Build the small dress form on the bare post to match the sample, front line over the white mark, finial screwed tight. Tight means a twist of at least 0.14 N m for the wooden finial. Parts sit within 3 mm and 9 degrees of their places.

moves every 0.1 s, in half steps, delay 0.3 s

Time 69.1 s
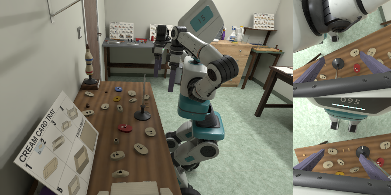C529 R525608531500600500480500402128e535567601 L541601469500600500480500402128e572552403

hold
R500496500 L500496500
R500488500e500488500 L500488500e500488500
R500476500e500474500 L500476500e500474500
R500464500e500464500 L500466500e500464500
R500456500e501458498 L500456500e502460501
R500450500e502456497 L500448500e501456503
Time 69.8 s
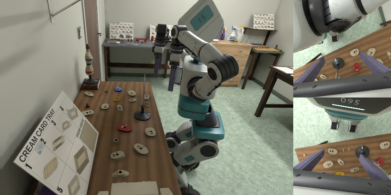C529 R525607531500600500480500402128e535566601 L541600469500600500480500402128e572551403

R500454500e501458498 L500454500e500458500
R500460500e500460500 L500460500e500460500
R500462500e500460500 L500462500e500460500
R500460500e500460500 L500458500e500460500
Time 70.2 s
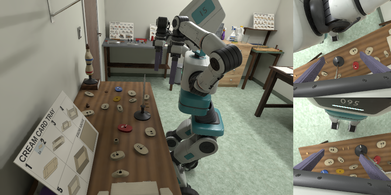C529 R525597531500600500480500402128e535557600 L541590469500600500480500402128e572542403

R500460500e500460500 L500462500e500460500
R500460500e500460500 L500462500e500460500
R500460500e500460500 L500460500e500460500
R500460500e500460500 L500458500e500460500
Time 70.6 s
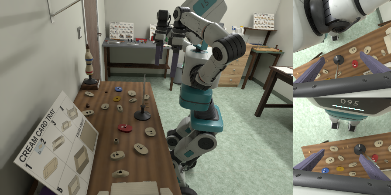C529 R525588531500600500480500402128e535548600 L541581469500600500480500402128e572533403

R500460500e500460500 L500460500e500460500
R500462500e499462502 L500462500e500460500
R500460500e500460500 L500460500e500460500
R500462500e500460500 L500462500e500460500
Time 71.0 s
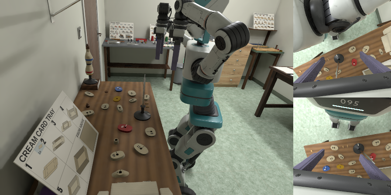C529 R525579531500600500480500402128e535540600 L541572469500600500480500402128e572524403

R500462500e500460500 L500462500e500460500
R500464500e499462502 L500464500e498462499
R500472500e498466503 L500472500e498464496
R500486500e498480503 L500486500e499478497
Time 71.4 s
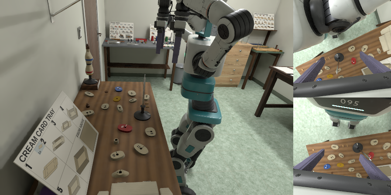C529 R525570531500600500480500402128e535531600 L541562469500600500480500402128e572515403

hold
hold
hold
hold
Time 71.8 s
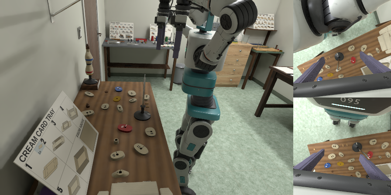C529 R525565531500600500480500402128e535524601 L541558469500600500480500402128e572508403

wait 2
L493500500503496499500
L480504498507488500500e487516487
L466508494512478500500e477530477
L453512493517470499500e472540469
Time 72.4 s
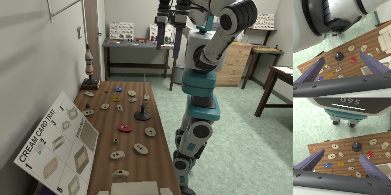C529 R525565531500600500480500402128e535524601 L541558469500600500480500402128e572508403

L441516490523462497500e469552466
L432526485524454495500e467566462
L425538481526448492500e465578461
L419550480526442487500e464588462
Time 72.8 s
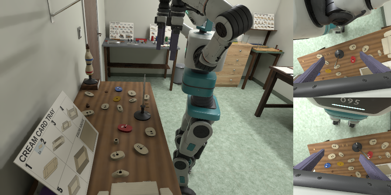C529 R525565531500600500480500402128e535524601 L534559468500600509496509400128e568514399

L418562477526438483500e471596467
L422576475525434478500e477602472
L427588473522432474500e483608478
L438600475521434473500
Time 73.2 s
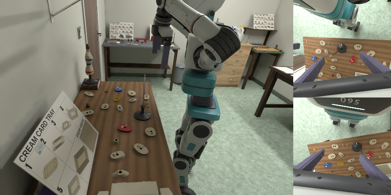C529 R525565531500600500480500402128e535524601 L518567465500596528535526410128e560531390

L448606478517438471500
L461606484514442469500
L473604486511448469500
L485596491509454473500
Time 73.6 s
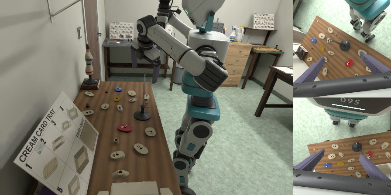C529 R525565531500600500480500402128e535524601 L502586459501589545578528444128e556555385

L492582493506462478500
L495562497503472483500e511548509
L498542499501482487500
L500522500500490493500
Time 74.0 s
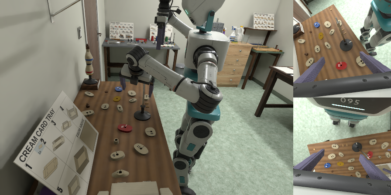C529 R525565531500600500480500402128e535524601 L496609456502584554598510482128e558574386

hold
L502500501
hold
L500500500
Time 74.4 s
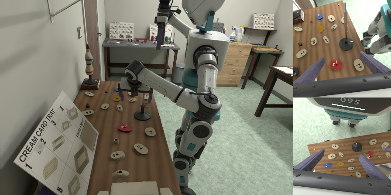C529 R525565531500600500480500402128e535524601 L495619456502583556600500497128e560581387

L495498501500496500460
L480490502502486501460
L464480506500474500460
L444468509500468500500
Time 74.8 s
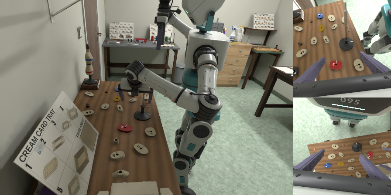C529 R525565531500600500480500402128e535524601 L495619456501583556600500498128e560581387

L437464512500470500470
L450472510502478501500e480430495
L463480504501484503500e486472501
L466480503502484501500
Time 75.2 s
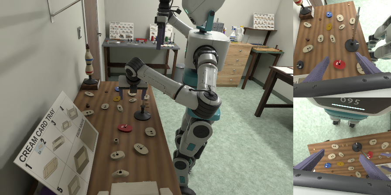C529 R525565531500600500480500402128e535524601 L488615457492583555599500514088e558576386

L460478504500482500500
L452474506500478500500
L452474506500476500500
L465482505499478502500
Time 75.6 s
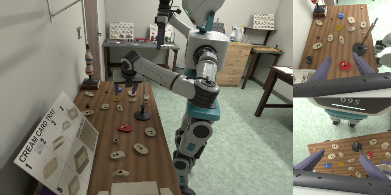C529 R525565531500600500480500402128e535524601 L479610459484583554596500529077e553569386

L480490502499482502500
L492494502
L497498501
hold
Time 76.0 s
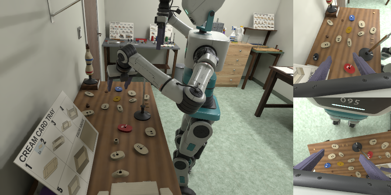C529 R525565531500600500480500402128e535524601 L469605460476583550590500544077e546577390

hold
R500502500 L500502500
R500508500e499508502 L500508500e503506499
R499520502e500520500 L500520500e503518499
R500532500e500532500 L500532500e501532498
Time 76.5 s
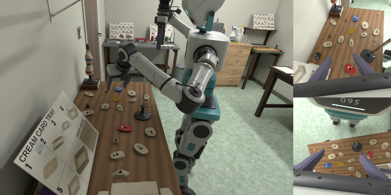C529 R525565531500600500480500402128e535524601 L468604460473583549588500548077e545577391

R500542500e500540500 L500540500e503540499
R500550500e499544502 L500550500e505540499
R500548500e499544502 L500550500e505540499
R500542500e500542500 L500542500e503540499
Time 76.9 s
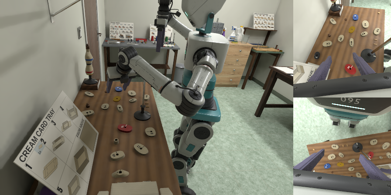C529 R525569531500600500480500402128e535528601 L468609460473583549588500548077e546580391

R500540500e500542500 L500538500e500542500
R500540500e500542500 L500540500e500542500
R500540500e500542500 L500542500e503542499
R500542500e500540500 L500542500e503542499
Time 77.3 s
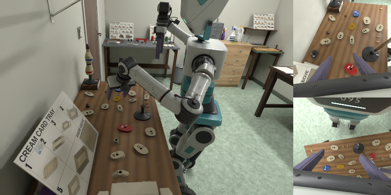C529 R525578531500600500480500402128e534538601 L468618460473583549588500548077e546589390

R500538500e500538500 L500538500e500540500
R500538500e500538500 L500538500e500538500
R500538500e500538500 L500538500e501538498
R500538500e500540500 L500538500e501540498
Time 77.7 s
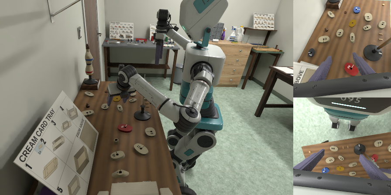C529 R525589531500600500480500402128e534547601 L468628460473583549588500548077e546599390

R500538500e500540500 L500538500e500542500
R500538500e500538500 L500538500e500540500
R500536500e500536500 L500538500e500538500
R500536500e500536500 L500536500e501536498
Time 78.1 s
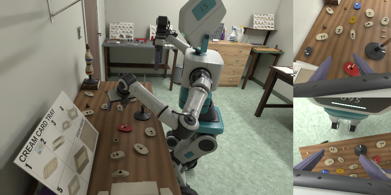C529 R525597531500600500480500402128e534556601 L468637460473583549588500548077e546607390

R500530500e501534498 L500530500e500538500
R500520500e504526498 L500518500e497532501
Le497516501
hold
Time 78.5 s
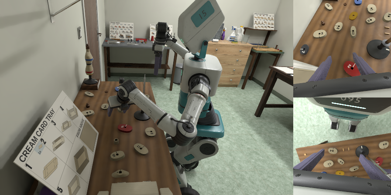C529 R525605531500600500480500402128e534564601 L468645460473583549588500548077e546615390

hold
L500504500
hold
R500502500500504500460
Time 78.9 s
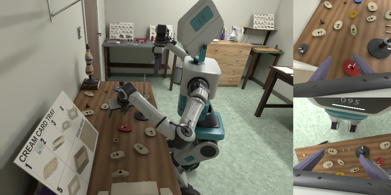C529 R525607531500600500480500402128e535567601 L468647460473583549588500548077e545619391

R496506500499514495460e507492504
R486512501497526489460e513484510
R466522506495538485460e512488514
R448536506493544484472e502506515
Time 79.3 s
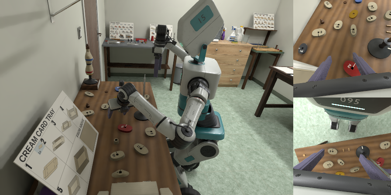C529 R525608531500600500479500402128e535567601 L468647460473583549588500548077e545619391

R430546508491546483500e488528512
R420550509490544485500e482540510
R416552508489544487500e482542508
R416554508490544489500
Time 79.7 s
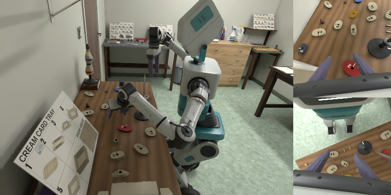C529 R518613532509599495454500411080e537565603 L468647460473583549588500548077e545620391

R414554507489542491500
R415552506486542492500
R414552507486542492500
R413552506485542494500
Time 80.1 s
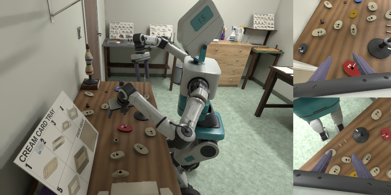C529 R500624534517597483427501431070e532575605 L468647460473583549588500548077e545620391

R411552505484542495500
R411552505484544495500
R413554506483544497500
R418554505484544500500
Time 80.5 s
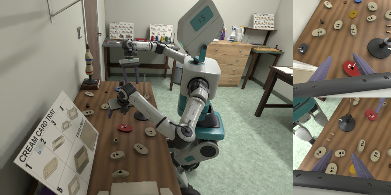C529 R481635536516593467409501458070e529585604 L468647460473583549588500548077e545620391

R433552502484542500500
R452546499486538501500
R470534499489530503500
R487524499492520502500
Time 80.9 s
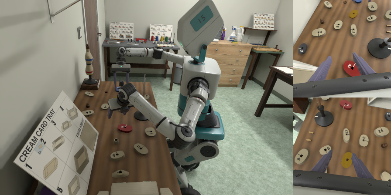C529 R465646538508588454401501485070e526595602 L468647460473583549588500548077e545620391

R496512500496510502500
R498504499499504502500
hold
hold
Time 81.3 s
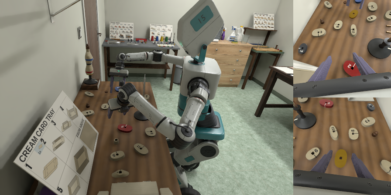C529 R456655538495584445401501511070e527601607 L468647460473583549588500548077e545620391

R503510499
R504522498500502500500
R504530498
R501530498500502500500
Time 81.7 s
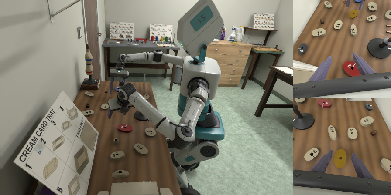C529 R455656538492583445401500514070e528601608 L468647460473583549588500548077e545620391

R501526498
R500522500
R500514500
R500508500
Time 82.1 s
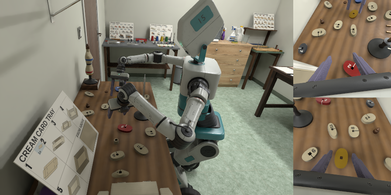C529 R456662538492583445401500515070e528604609 L468647460473583549588500548077e545620391

hold
hold
R500500500500500500460
R500500500500500500460
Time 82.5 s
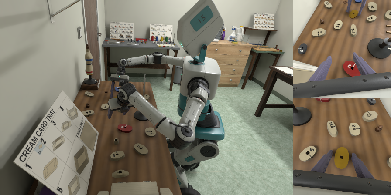C529 R456665537492583445401500515070e528606609 L468647460473583549588500548077e545620391

R500500500500500500460
hold
R500500500500500500460
R500500500500500500460
R500500500500500500490
R500500500500500500490
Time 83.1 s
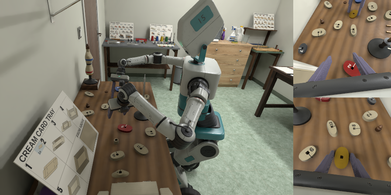C529 R456665538492583445401500515058e528606609 L468647460473583549588500548077e545620391

R500500500500500500490
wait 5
R501474498
R504446498500498500500
R512420491500494500500
R525410485500492500500
R538410478500492500500
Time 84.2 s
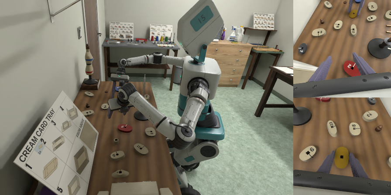C529 R456663537492583445401500515051e528605609 L468647460473583549588500548077e545620391

R549416473500490500500
R553420469498490499500
R557422466498492499500
R557422466498492499500
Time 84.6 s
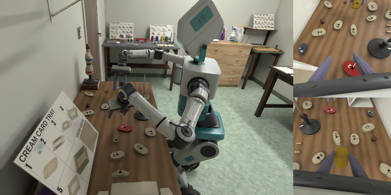C529 R460647535494583445401500511051e529596610 L468647460473583549588500548077e545620391

R557422466500492500500e509454496
R555422465500492500500e510452492
R555422465500490500500e509458489
R557422466498490499500e506460485
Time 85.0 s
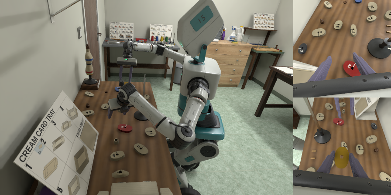C529 R471630528497583444400500505051e531587612 L468647460473583549588500548077e545620391

R557424466499492497500
R557424466500492500500
R554424467500492500500
R550432467500492500500
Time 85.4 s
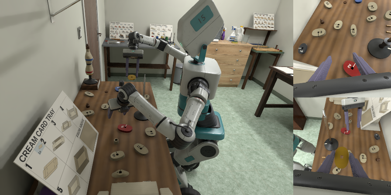C529 R485611519501583444400500497051e533577610 L468647460473583549588500548077e545620391

R541444466498492499500
R531462467498492499500
R519478472500492500500
R510490483
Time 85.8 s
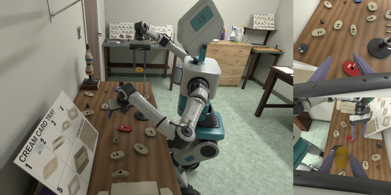C529 R497595512504583445400500492051e535569605 L468647460473583549588500548077e545620391

hold
hold
hold
R502500485
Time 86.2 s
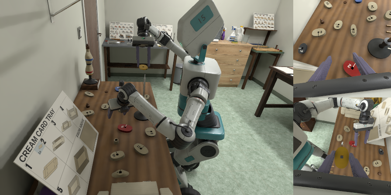C529 R502589506508583445401500487051e535566599 L468647460473583549588500548077e545620391

R506500466
R509500450
R510502443
R510506448
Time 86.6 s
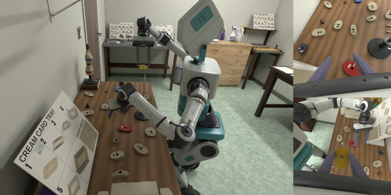C529 R502589505507583445401500487051e535566598 L468647460473583549588500548077e545620391

R508506456
R506506471
R503508483
R501512494
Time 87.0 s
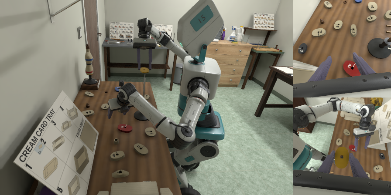C529 R504590495508583445401500487051e534564590 L468647460473583549588500548077e545620391

R500518500
R499524502e497506512
R499528502e497506512
R500524500
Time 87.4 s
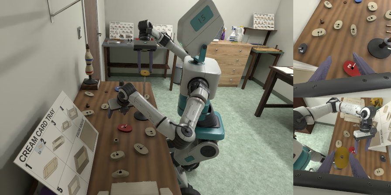C529 R505592489507583445401500487051e533565587 L468647460473583549588500548077e545620391

R500518500
R500514500
R500510500
hold
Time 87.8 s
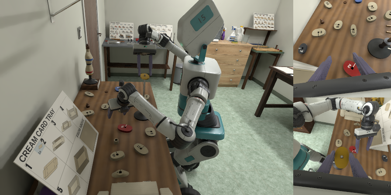C529 R505598489507583445401500487051e532566589 L468647460473583549588500548077e545619391

R500504500
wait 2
R496504502
R495504504
R500504500
R505504496
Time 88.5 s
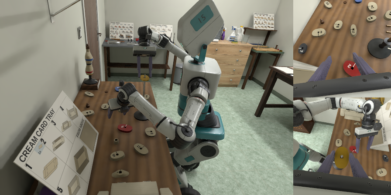C529 R505599489507583444401500487051e532567590 L468647460473583549588500548077e545619391

R500504496
R496504495
R499498502498500499500
R505500508
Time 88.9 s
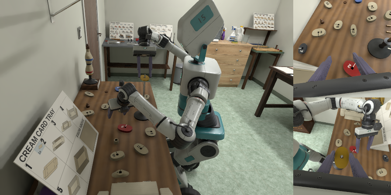C529 R505599489507583444401500487051e532567590 L468647460473583549588500548077e545619391

R501498505
R498498499
hold
hold
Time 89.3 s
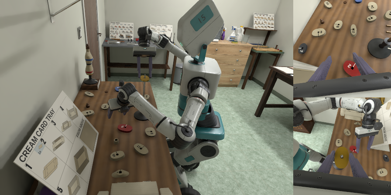C529 R505600489508583444401500487051e532568591 L468647460473583549588500548077e545619391

hold
R500516500
R500536500
R500556500
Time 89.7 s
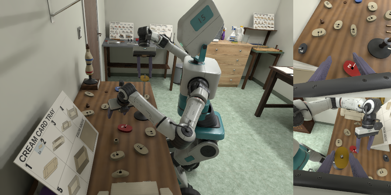C529 R505600489508583444401500487051e532568590 L468647460473583549588500548077e545619391

R500566500
R500572500
R500572500
R499572502
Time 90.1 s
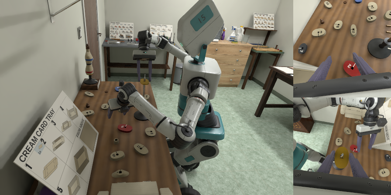C529 R505607489507583444401500487051e530571592 L468647460473583549588500548077e545619391

R500572500e494526510
R500572500
R500570500
R500560500
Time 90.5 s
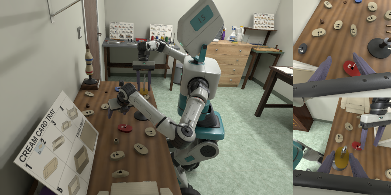C529 R505621489508583444401500487051e528578595 L468647460473583549588500548077e545619391

R500548500
R502536501
R502526501
R500520500
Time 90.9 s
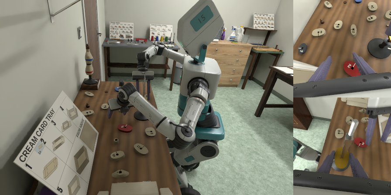C529 R505638489508583444401500487051e526584596 L468647460473583549588500548077e545620391

R500514500
R500508500
R500504500500500500519
R500502500
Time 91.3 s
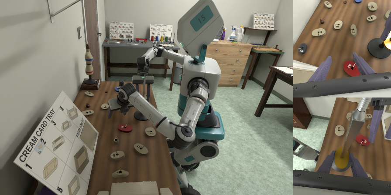C529 R505644489508583444401500487051e526588597 L468647460473583549588500548077e545620391

hold
hold
hold
hold
